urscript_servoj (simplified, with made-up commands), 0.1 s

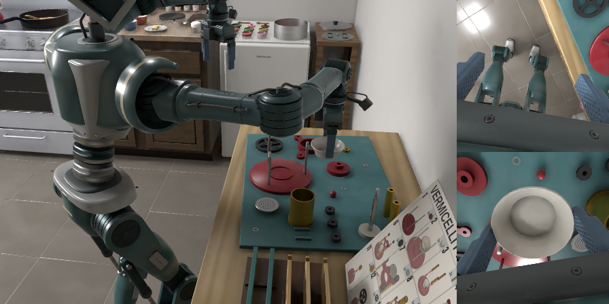R joints 110 74 -111 94 -85 88 -112, 439 -448 1020, 0 -1 -100, -76 -65 0, 90. L joints 112 11 -87 87 -69 98 -102, 416 -16 1160, 0 0 -100, 0 -100 0, 110. Torso joints 432. Base. Camera -459 -1047 1608, 57 65 -50, 74 -67 -1
right: servoj([1.9280, 1.2976, -1.9391, 1.6376, -1.4836, 1.5410, -1.9635])
right: rq_move(47)
left: servoj([1.9508, 0.1958, -1.5257, 1.5221, -1.2019, 1.7031, -1.7820])
left: rq_move(0)
set_torso([0.432])
set_base([0.000, 0.000, 0.0000])

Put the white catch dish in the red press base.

right: servoj([1.9619, 1.2889, -1.8942, 1.7726, -1.4605, 1.6026, -1.8332])
right: rq_move(55)
left: servoj([1.9511, 0.1965, -1.5256, 1.5231, -1.2023, 1.7026, -1.7818])
set_base([0.000, 0.000, 0.0001])
